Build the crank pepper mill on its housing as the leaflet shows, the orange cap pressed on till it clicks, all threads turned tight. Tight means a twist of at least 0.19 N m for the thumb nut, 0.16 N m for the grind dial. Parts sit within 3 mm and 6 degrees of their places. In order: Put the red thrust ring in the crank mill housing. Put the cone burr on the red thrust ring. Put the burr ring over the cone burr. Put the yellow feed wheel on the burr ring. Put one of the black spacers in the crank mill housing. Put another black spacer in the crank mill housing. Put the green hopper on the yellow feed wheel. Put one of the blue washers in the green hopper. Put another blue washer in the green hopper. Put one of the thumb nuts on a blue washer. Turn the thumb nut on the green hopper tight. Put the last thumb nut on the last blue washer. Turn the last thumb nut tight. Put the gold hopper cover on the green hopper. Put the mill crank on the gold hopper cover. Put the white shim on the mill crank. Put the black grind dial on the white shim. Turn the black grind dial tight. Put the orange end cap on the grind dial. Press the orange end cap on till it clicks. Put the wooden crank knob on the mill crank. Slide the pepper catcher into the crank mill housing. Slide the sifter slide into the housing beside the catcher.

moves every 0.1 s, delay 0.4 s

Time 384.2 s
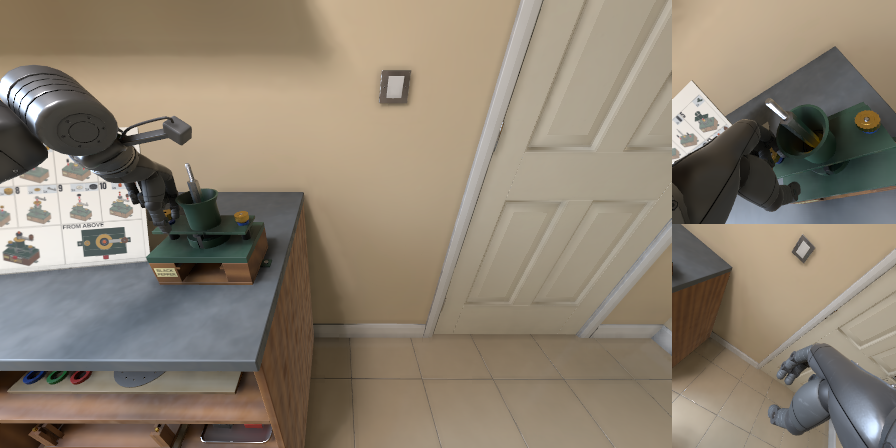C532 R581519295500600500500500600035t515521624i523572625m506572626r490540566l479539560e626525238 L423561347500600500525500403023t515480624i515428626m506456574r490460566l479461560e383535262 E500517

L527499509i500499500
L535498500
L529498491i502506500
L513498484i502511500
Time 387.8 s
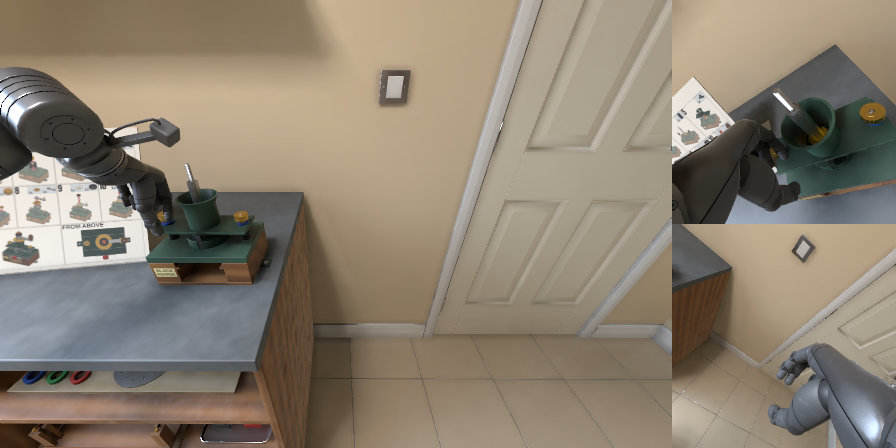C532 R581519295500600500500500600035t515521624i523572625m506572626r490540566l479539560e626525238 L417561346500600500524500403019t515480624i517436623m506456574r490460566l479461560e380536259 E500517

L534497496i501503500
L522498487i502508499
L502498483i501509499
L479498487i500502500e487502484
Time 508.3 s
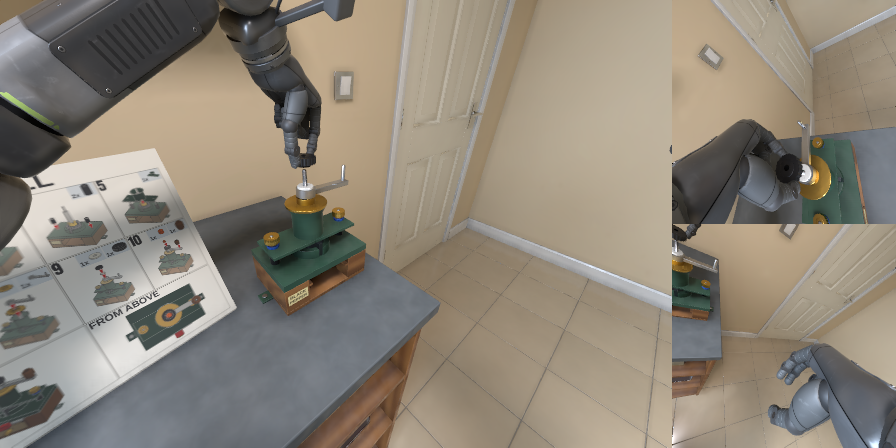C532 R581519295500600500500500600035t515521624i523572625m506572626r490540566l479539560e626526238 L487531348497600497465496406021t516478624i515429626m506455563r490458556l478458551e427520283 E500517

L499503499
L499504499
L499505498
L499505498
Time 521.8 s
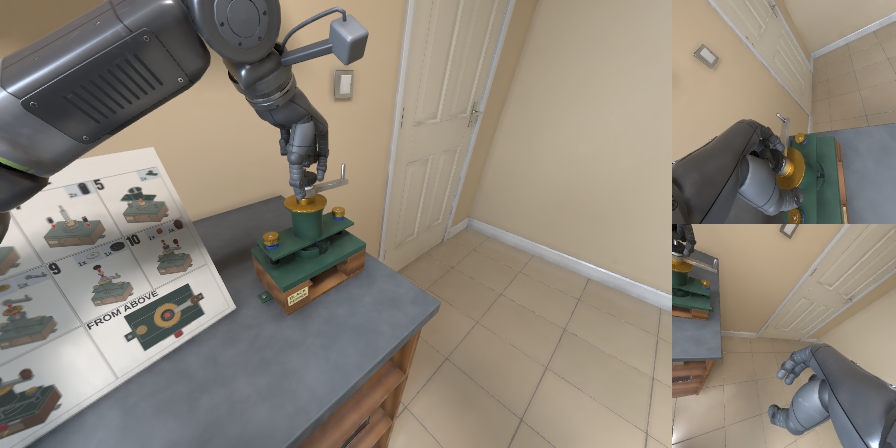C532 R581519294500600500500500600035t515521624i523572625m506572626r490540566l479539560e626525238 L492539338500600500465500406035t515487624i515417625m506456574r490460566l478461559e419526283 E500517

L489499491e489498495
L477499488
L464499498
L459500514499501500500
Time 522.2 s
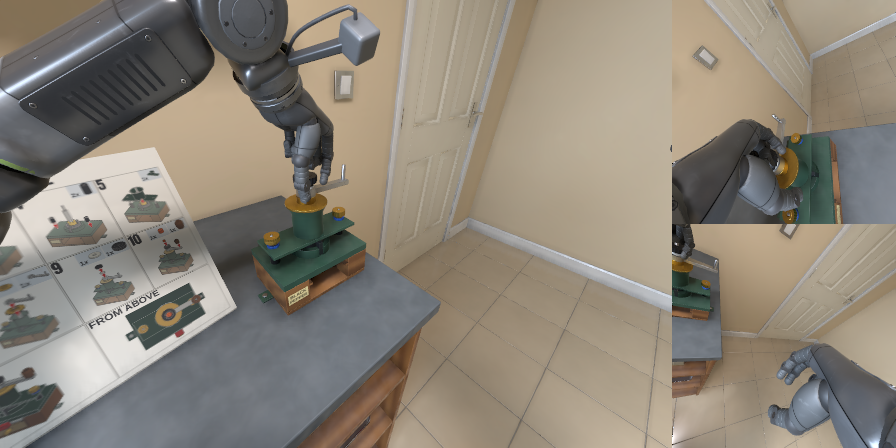C532 R581519295500600500500500600035t515521624i523572625m506572626r490540566l479539560e626525238 L493539337500600500465500406034t515487624i515420625m506456574r490460566l478461559e420526283 E500517

L466501530
L483502534499499500500i498490501
L512502522i499492501
L532498502i500498500
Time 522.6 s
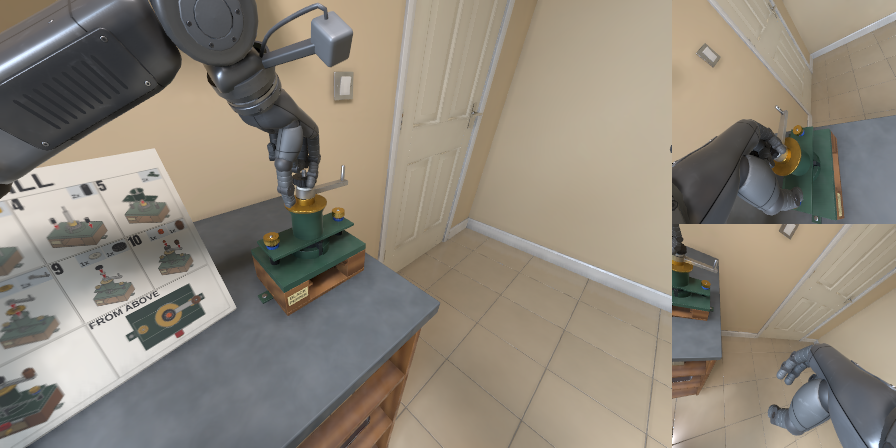C531 R581519295500600500500500600035t515521624i523572625m506572626r490540566l479539560e626526239 L484539335500600501464501407031t515487624i517426625m506456574r490460566l478461559e410527281 E500517

L539497481i500501500e520491504
L533497469e511489499
L512498467i502509500
L487499476i502510500
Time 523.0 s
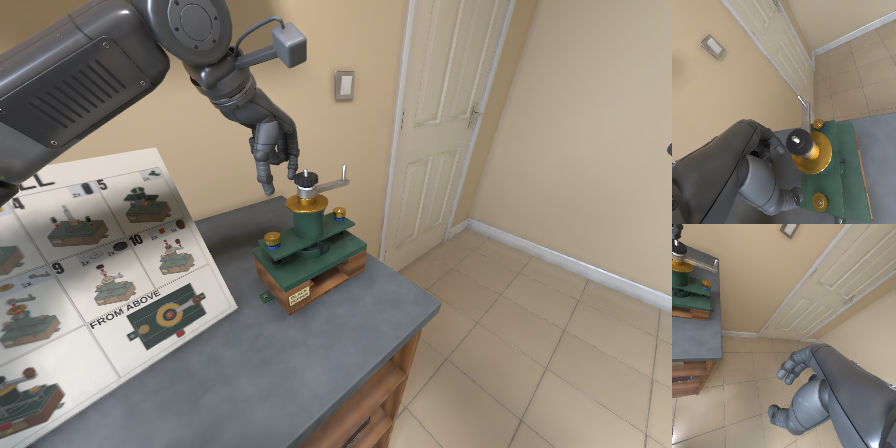C532 R581519295500600499500501600035t515521624i523572625m506572626r490540566l479539560e627526238 L480540345500600499464499407035t515487624i515419626m506456574r490460566l478461559e414529282 E500517

L465499497i501502500
L458500515
L466501529i498496500
L484502533i497489501
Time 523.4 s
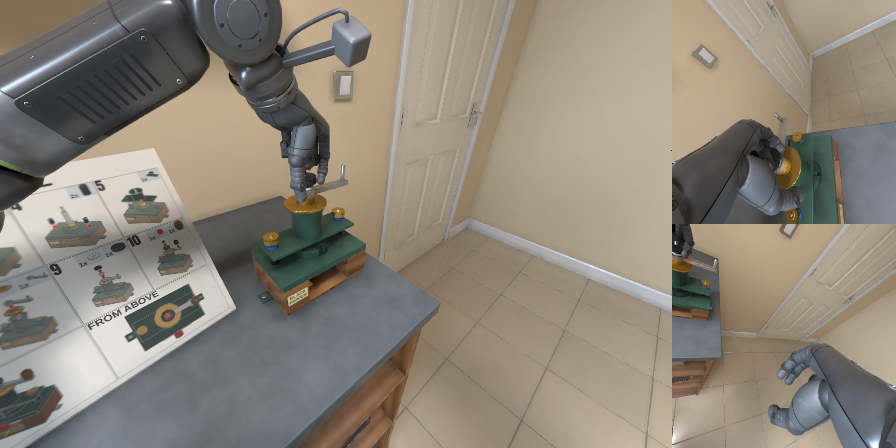C532 R581519295500600500500500600035t515521624i523572625m506572626r490540566l479539560e626526238 L491540336499600500464500407035t515487624i515419626m506456574r490460566l478461559e418525283 E500517

L512501522i498492500
L530498504i500498500
L527497495i501501500
Li501502500
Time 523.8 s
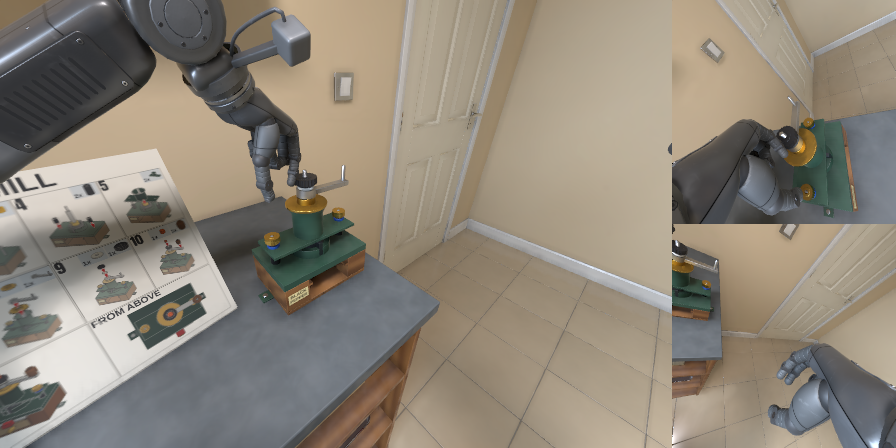C531 R581519295500600500500500600035t515521624i523572625m506572626r490540566l479539560e626526239 L479539340500600500464500407031t515487624i516426625m506456574r490460566l478461559e410529282 E500517

Li502506500
Li501507500
L499499498i501508500
Li501508500
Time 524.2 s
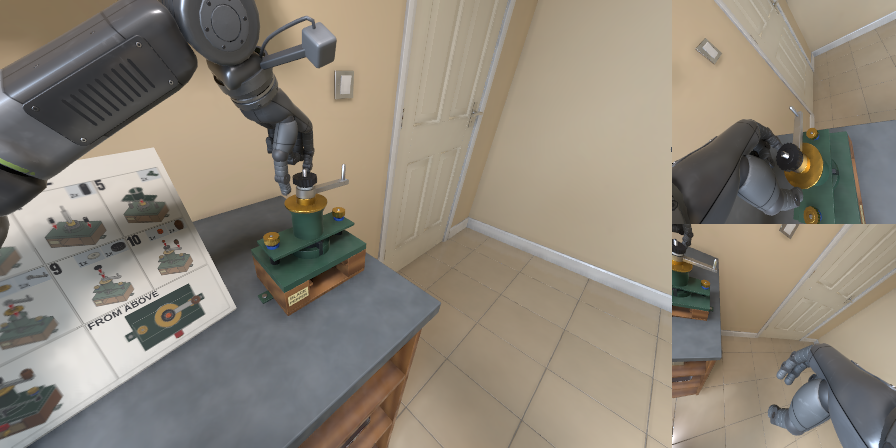C532 R581519295500600500500500600035t515521624i523572625m506572626r490540566l479539560e626526238 L485540344500600499465499406036t515487624i513415625m506456574r490460566l478461559e418528284 E500517

Li501509500
L499499498500500500500i502509499
L501498501500494500500i502510499e504494498
L502498505500486500500i502510499
L503497505500481500500i501509500
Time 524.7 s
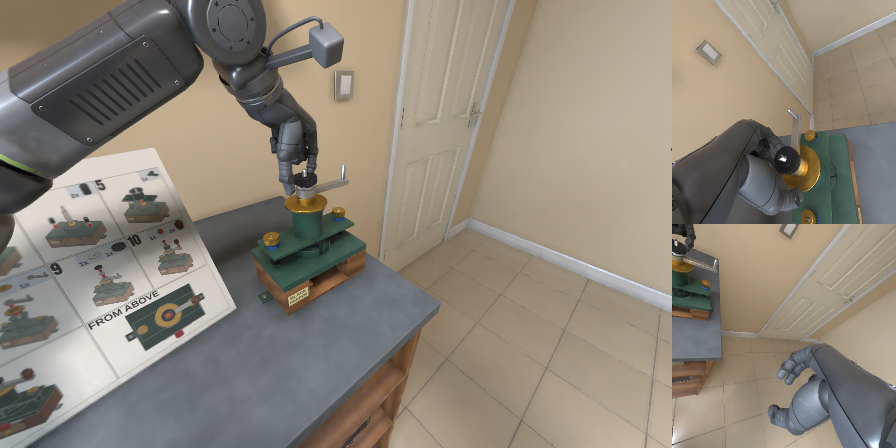C532 R581519295500600500500500600035t515521624i523572625m506572626r490540566l479539560e626526238 L486540344500600500465500406036t515487624i514416626m506456574r490460566l478461559e418528284 E500517

L502498505500479500500
L501498503501479500500
L499498501501479500500i499501500
L499499499500480500500i499496500
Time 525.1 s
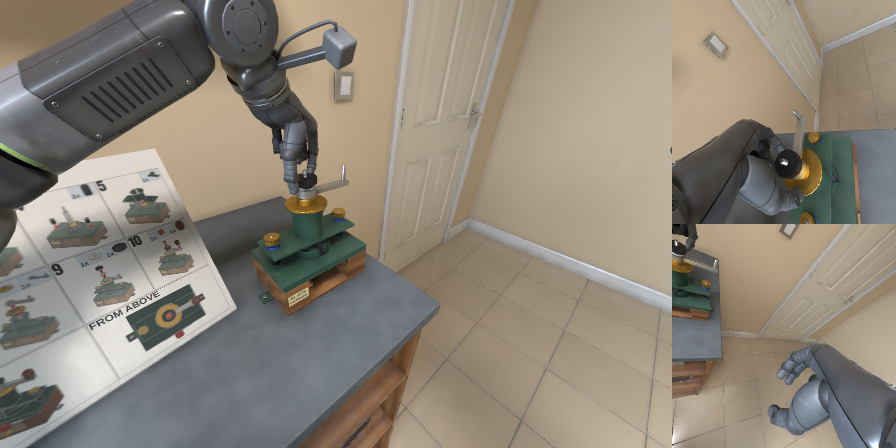C532 R581519295500600500500500600035t515521624i523572625m506572626r490540566l479539560e626526238 L487540346500600499479499402033t515487624i516423625m506456574r490460566l478461559e422525284 E500517

L498499499500480500500i499494500
L499499499500480500500
L499498499500480500500
L499499499500480500500e519492499
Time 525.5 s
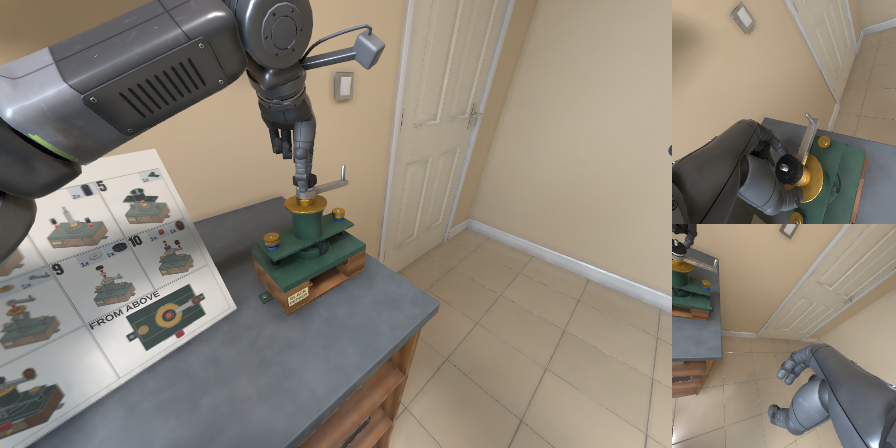C532 R581519295500600500500500600035t515521624i523572625m506572626r490540566l479539560e626526238 L488540348500600500504500400031t515487624i516426625m506456574r490460566l478461559e426523284 E500517

L499499499500481500500i500499500
L499499498501486500500
L499499498
hold
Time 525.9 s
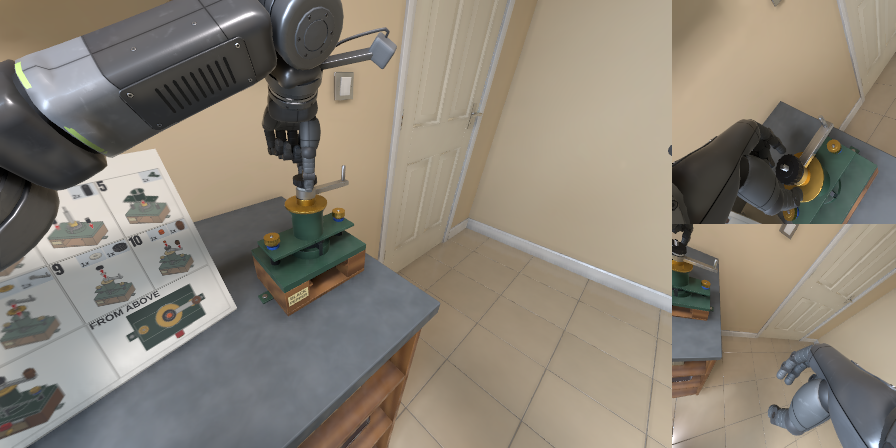C532 R581519295500600500500500600035t515521624i523572625m506572626r490540566l479539560e626526238 L488540348500600499531499405034t515487624i515421625m506456574r490460566l478461559e432520284 E500517

hold
L498499499t500495500i500505500
hold
L498499499499500500500t500495500
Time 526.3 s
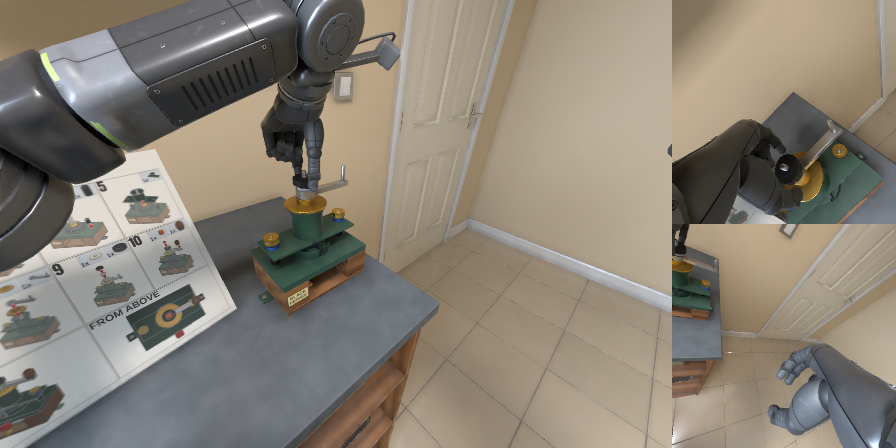C532 R581519295500600500500500600035t515521624i523572625m506572626r490540566l479539560e626526238 L488540348500600500546500411034t515487624i515420625m506456574r490460566l478461559e436518284 E500517

L499499499t500496500i500504500
Lt500496500i500504500
Lt500496500i500504500
Lt500496500i500504500
Lt500499500i499500500
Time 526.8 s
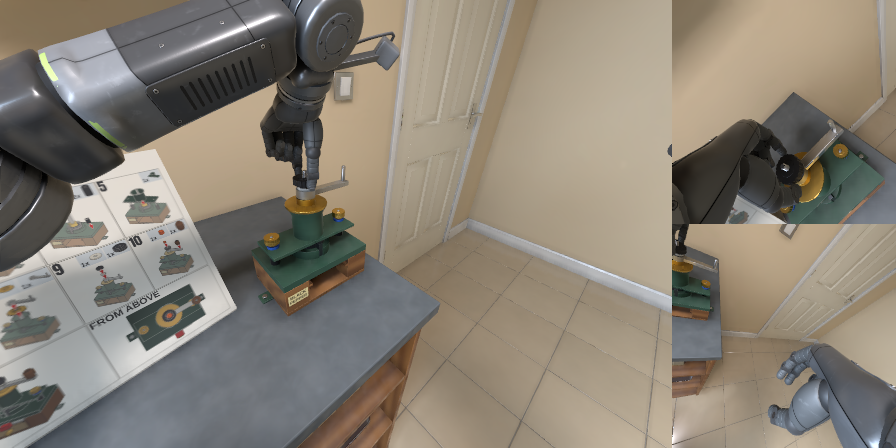C532 R581519295500600500500500600035t515521624i523572625m506572626r490540566l479539560e626526238 L487540348500600500546500411027t515483625i515424625m506456574r490460566l478461559e436519284 E500517

Lt500486497i501513497m500500499r500500499l500499499
Lt502473492i504526492m500500497r500500497l501500497
Lt503464487i505534487
L499499499500501500500m500500497r500500497l501499497
L499499499501506500500t503464487i503535486m500500497r500500497l501499497
L500499500501511500500m500500497
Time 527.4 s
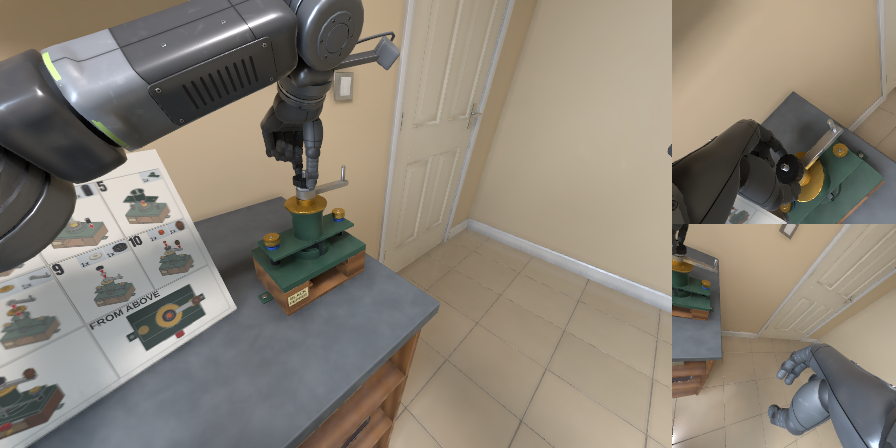C532 R581519295500600500500500600035t515521624i523572625m506572626r490540566l479539560e626526238 L487540348500600499546499411021t515478624i515429625m506456573r490460565l478461559e437519284 E500517

L500499500500514500500t505464486m500500497r500500497l500500498
L499499499500515500500
L499499499500515500500i504534486m500500497r500499497l500500498
L499499499500515499500
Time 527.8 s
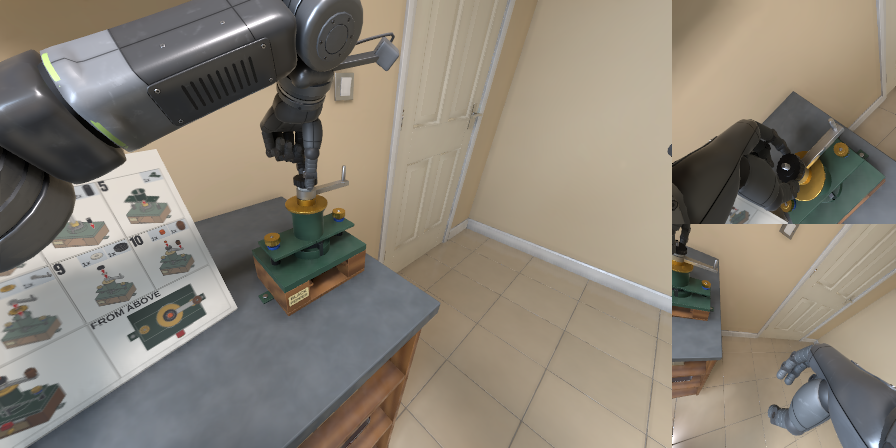C531 R581519295500600500500500600035t515521624i523572625m506572626r490540566l479539560e626526239 L487540348500600500542500409019t515477624i519430625m506456569r490460561l479460555e435519284 E500517

L500499499500515500500
L499499499500515500500t499465486m500499498r499499499l500499499
L500499499500515500500
L500499499500515499500e491503500
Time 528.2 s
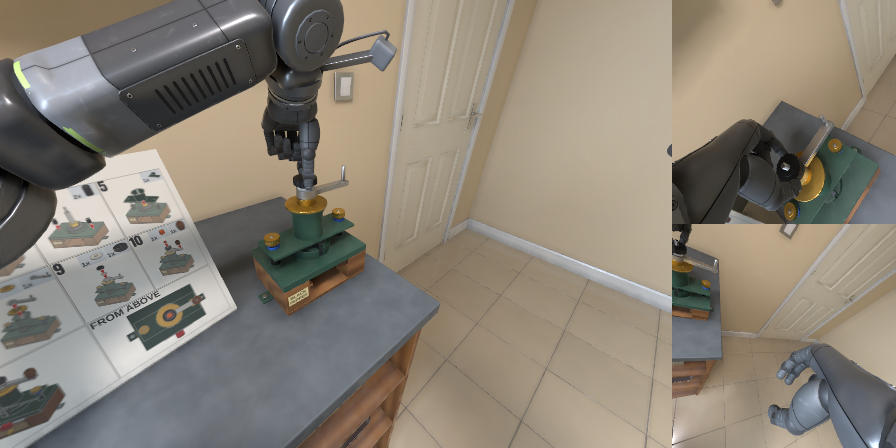C531 R581519295500600500500500600035t515521624i523572625m506572626r490540566l479539560e626526239 L487540348499600500524500403019t519477624i514430625m506456566r490460558l479460553e430521284 E500517

L500499499500515499500t496465487m500500499r500499499l500499499
L500499499500514500500
L500499499500515500500
L500499499500515500500
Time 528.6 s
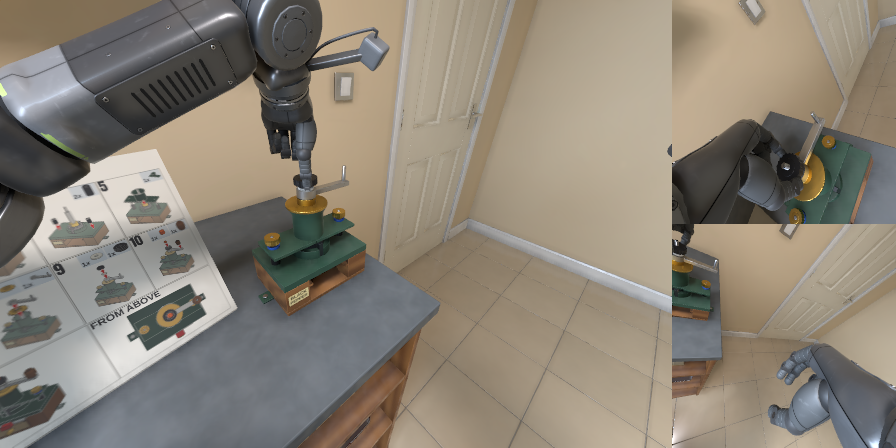C531 R581519295500600500500500600035t515521624i523572625m506572626r490540566l479539560e626526239 L487540348499600499507500400019t521477624i514430625m506455564r490459557l479459552e427522284 E500517

L500499499500515499500t495465487r500499499
L499499499500514499500
L498499499500511499500
L498499499500508500500t493465487i506535486
